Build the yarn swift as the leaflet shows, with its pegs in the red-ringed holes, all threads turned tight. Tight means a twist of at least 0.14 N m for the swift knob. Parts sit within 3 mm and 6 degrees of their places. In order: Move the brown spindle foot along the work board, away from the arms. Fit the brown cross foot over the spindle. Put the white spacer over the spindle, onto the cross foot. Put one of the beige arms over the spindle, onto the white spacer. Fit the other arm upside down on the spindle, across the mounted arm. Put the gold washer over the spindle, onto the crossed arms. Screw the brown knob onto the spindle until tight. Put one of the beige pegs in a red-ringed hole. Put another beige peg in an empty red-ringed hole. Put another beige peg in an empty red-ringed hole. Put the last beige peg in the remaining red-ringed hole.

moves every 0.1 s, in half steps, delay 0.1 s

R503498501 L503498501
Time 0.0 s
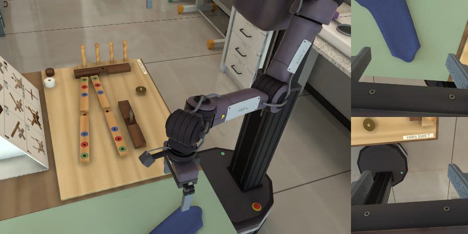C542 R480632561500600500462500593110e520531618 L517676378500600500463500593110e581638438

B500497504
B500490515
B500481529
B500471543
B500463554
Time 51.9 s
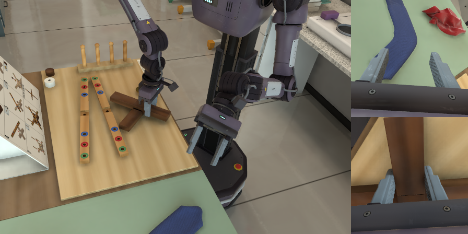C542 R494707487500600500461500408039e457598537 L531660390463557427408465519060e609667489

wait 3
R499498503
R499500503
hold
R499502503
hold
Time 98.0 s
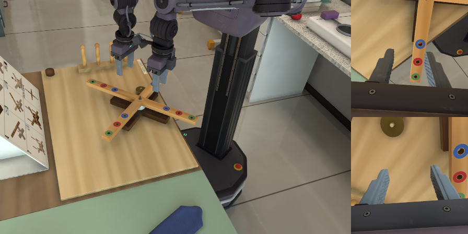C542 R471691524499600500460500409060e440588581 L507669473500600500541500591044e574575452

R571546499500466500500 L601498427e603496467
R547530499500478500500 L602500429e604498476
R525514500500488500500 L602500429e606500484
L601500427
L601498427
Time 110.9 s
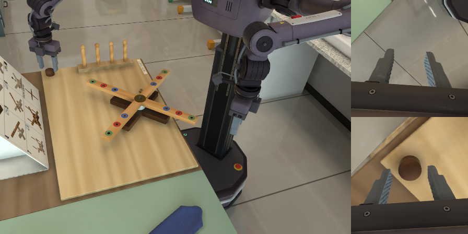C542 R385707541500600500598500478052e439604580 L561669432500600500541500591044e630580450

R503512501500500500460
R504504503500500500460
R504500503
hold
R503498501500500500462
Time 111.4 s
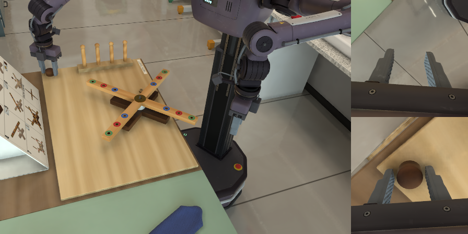C542 R384710541500600500598500478035e440605579 L561669432500600500541500591044e630580450

hold
hold
hold
R518486495500492500500
R534470488500482500500
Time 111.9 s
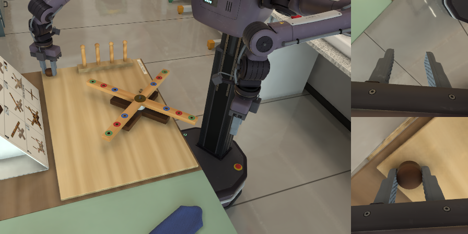C542 R386709540500600500598500480034e440604580 L561669432500600500541500591044e630580450

R559446474501468502500
R584428462500454500500
R603416454500444500500
R611416449500438500500
R613432448501436497500
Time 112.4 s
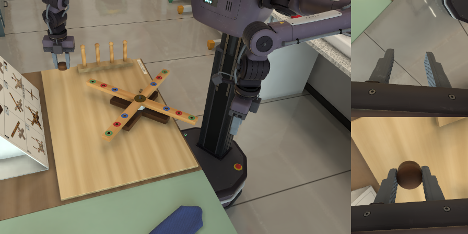C542 R408691529499600500597501525034e439592591 L561669432500600500541500591044e630580450

R613454448501436497500e502472478
R612476446502436499500e501476465
R610490447500436500500e502484451
R611498449499436498500
R613498448499436498500
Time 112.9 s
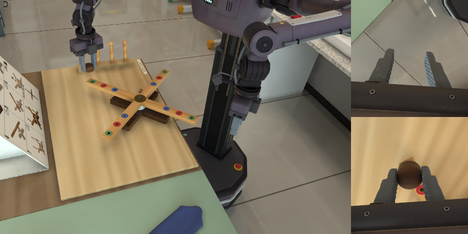C542 R438684514499600500565501576034e440587583 L561669432500600500541500591044e630579449

R613500448500436500500
R611500449500436500500
R610498447499438498500
R610500450501438497500e528490411
R603512454500442500500e532496411
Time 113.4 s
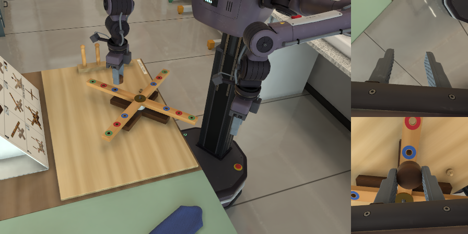C542 R469685500500600500510500600034e444585562 L561669432500600500541500591044e630580449

R591522458500448500500e533504420
R566526470499462498500
R540524482499476498500
R518514495
R503504501
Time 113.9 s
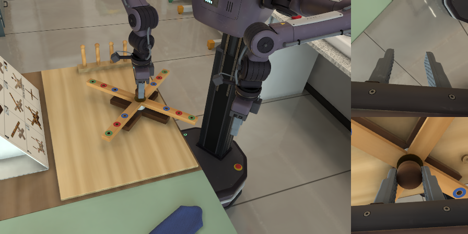C542 R484691492500600500478500598034e450587548 L561669432500600500541500591044e630580450

R497500504498500501500
hold
R499498503500500500500
hold
hold
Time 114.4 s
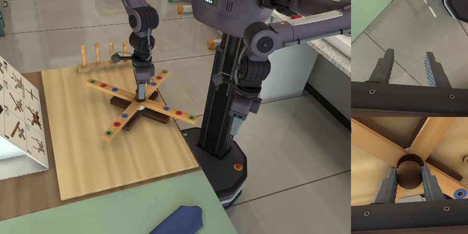C542 R484691492500600500478500598034e450587548 L561669432500600500541500591044e630580450

hold
R498500505
R498502505
hold
R499506503
R499508503
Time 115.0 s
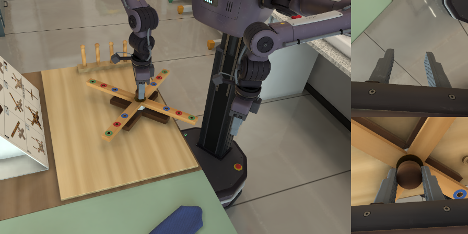C542 R484691492500600500478500598034e450587548 L561669432500600500541500591044e630580450

R500508504
R499506503
hold
R501500502500500500500
hold
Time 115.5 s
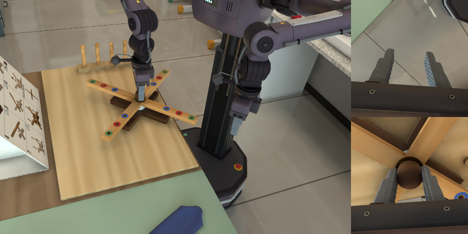C542 R484693492500600500478500598034e450588548 L561669432500600500541500591044e630580450

hold
R501500502500546500500
R501500502500594500500
R501500502499610498500
R499500503499610498500
R499500503500612500500
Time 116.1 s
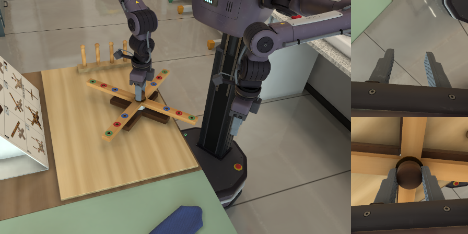C542 R484693492500600500542500591034e449594550 L561669432500600500541500591044e630580450

R501500502500612500500
R501500502500610500500e497520502
R501502502500610500500e501504497
R502502503500612500500e501500497
R502502503500612500500
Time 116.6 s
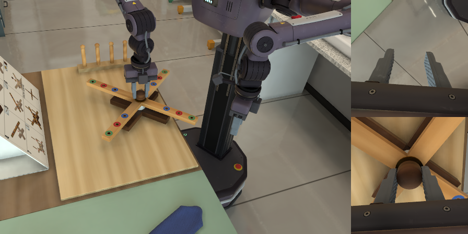C542 R484693492500600500600500508034e448597551 L561669432500600500541500591044e630579449

R502502503500612500500e501502497
R502502503500610500500
R502502503500610500500e502498495
R502502503500610500500e500498496
R502502503500610500500
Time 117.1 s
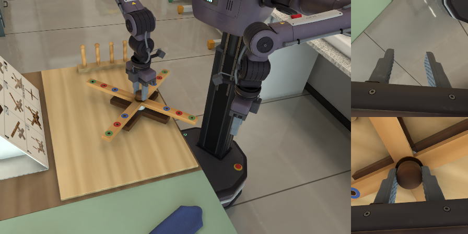C542 R484693492500600500556500417034e448597551 L561669432500600500541500591044e630579449

R502502503500612500500e501502497
R502502503500612500500
R502502503500612500500e502496495
R501502502500610500500e503496494
R501502502500610500500e503504496 Le495498498
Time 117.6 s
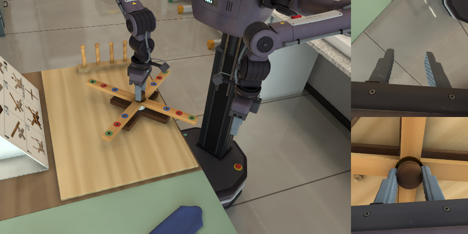C542 R484693492499600500456499410034e448597550 L561669432500600500541500591044e630579449

R501502502500612500500e501502497 Le495500498
R501502502499612498500
R501502502500612500500e503498496 Le496500497
R501502502500612500500
R501502502500610500500e500514500
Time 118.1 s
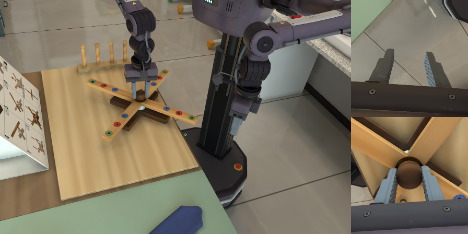C542 R484693492499600500400499494034e448598550 L561669432500600500541500591044e630579449

R501502502499602498500
R501502502499564498500
hold
R501502502500504500500
hold
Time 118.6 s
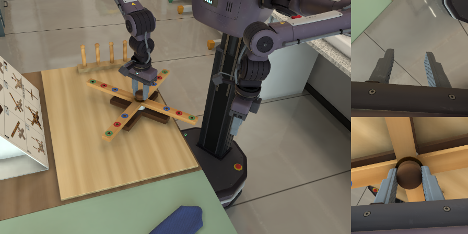C542 R484693492500600500414500552034e448601551 L561669432500600500541500591044e630580450

hold
R499498503500500500500
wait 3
R501500502500500500510
R501500502500500500509
hold
hold
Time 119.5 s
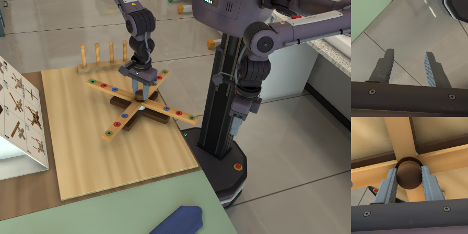C542 R484693492499600500415499552034e448601551 L561669432500600500541500591044e630580450

hold
hold
R500498504500496500500
R500498504499460498500e501480493
R499500503499414498500e506464490
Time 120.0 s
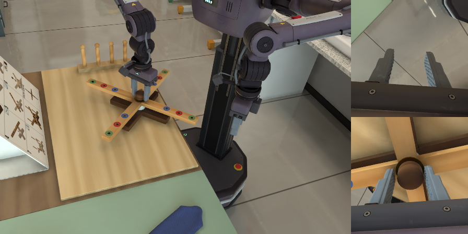C542 R484693492500600500412500548043e448599551 L561669432500600500541500591044e630580450

R498500501500388500500
R501500502500384500500e510470485
R501498502500384500500
R499496503500384500500
R499498503499384498500
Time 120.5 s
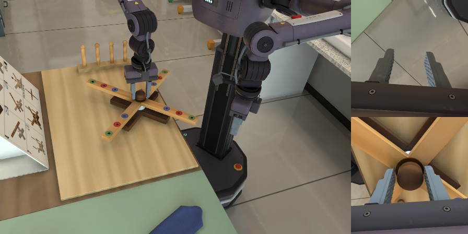C542 R484694492500600500414500448043e450591548 L561669432500600500541500591044e630579449

R499498503499384498500
R499498503500384500500
R501498502500384500500
R501498502498384501500e515470487
R500500504500384500500
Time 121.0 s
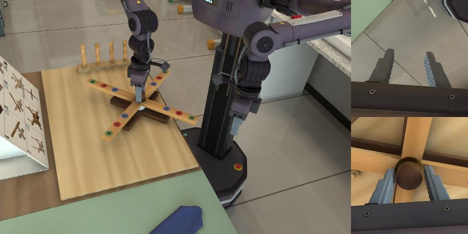C542 R484693492500600500507500400043e452584546 L561669432500600500541500591044e630580449

R499498503500384500500
R499498503499386498500
R497498504499386498500e505490497
R499500503500384500500e503498496
R501500502500384500500e499506498
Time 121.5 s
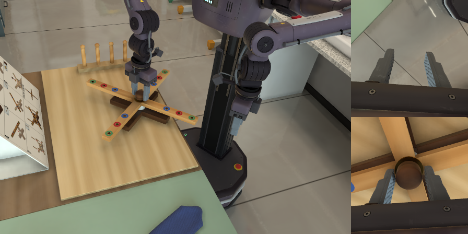C542 R484693492500600500592500461043e454579545 L561669432500600500541500591044e630580450

R499500503500384500500
R499498503500384500500e501502497
R501498502499384498500e501504497
R500500504499384498500e500502500
R499498503500386500460e501504497
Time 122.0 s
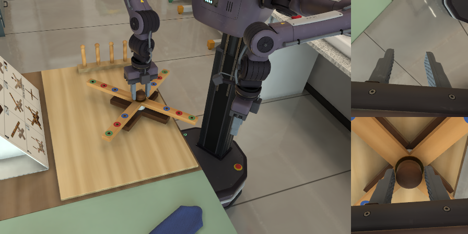C542 R484694492500600500577500564043e455579545 L561669432500600500541500591044e630580450

R499498503500422500460e497510499
R499500503500470500460
hold
R499498503500500500490
R499498503500500500490
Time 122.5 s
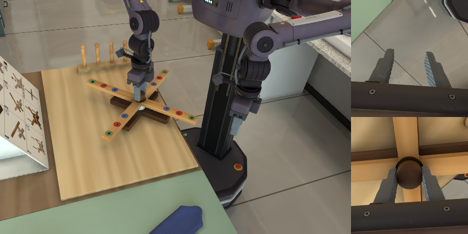C542 R484693492500600500540500592034e454580545 L561669432500600500541500591044e630580450

R499498503500504500490
R499500503500540500500
R499500503500588500500
R499500503500612500500
R501500502500618500500
R502500503500618500500
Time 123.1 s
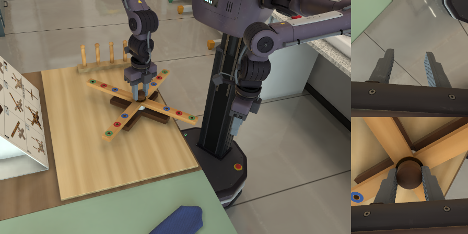C542 R484693492500600500588500548034e451586547 L561669432500600500541500591044e630580450

R502500503500616500500e491528508
R500502504500616500500
R502502503500618500500
R502502503500620500500
R502502503500618500500e497524502 Le492500498
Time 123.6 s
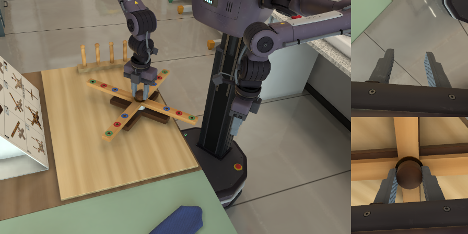C542 R484693492500600500582500442034e449594550 L561669432500600500541500591044e630580450

R502502503500618500500
R502502503500618500500
R502502503500618500500e503506496 Le494502497
R502502503500618500500
R503502501500618500500e502500495
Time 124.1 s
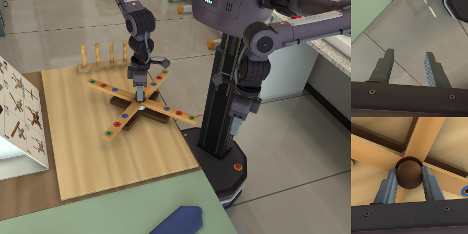C542 R484693492500600500484499401034e448598551 L561669432500600500541500591044e630580449

R501502502500618500500e503498494
R503502501500618500500e503500496
R501502502499618498500e503500496 Le495496498
R501502502499618498500e501504497 Le495502498
R503502501500618500500e502504495
